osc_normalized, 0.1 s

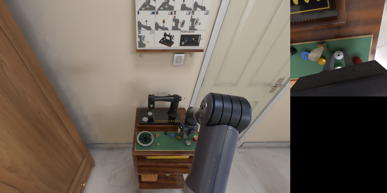R 480 -144 20, 0 0 -100, 19 -98 0, 29. Base. Head 0 32. Camera 31 153 644, 85 0 -53, 0 -100 0

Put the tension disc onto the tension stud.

[-0.001, 0.003, 0.039, 0.000, 0.002, 0.007, 0.59, 0.000, 0.000, 0.000, 0.000, 0.000]
